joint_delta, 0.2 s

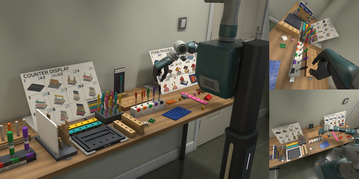R joints 70 53 -76 115 77 -52 -7, 498 -58 177, 11 1 -99, 41 91 5, 7, tips 15 31 124, 15 62 125, 7 44 74, -10 41 65, -21 39 59. Torso joints 709. Base. Camera -709 1152 785, 71 -60 -37, -64 -77 4

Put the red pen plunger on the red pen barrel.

R505462493413531511439499t500501500i500500500m500500499r500500500l500500499 T501
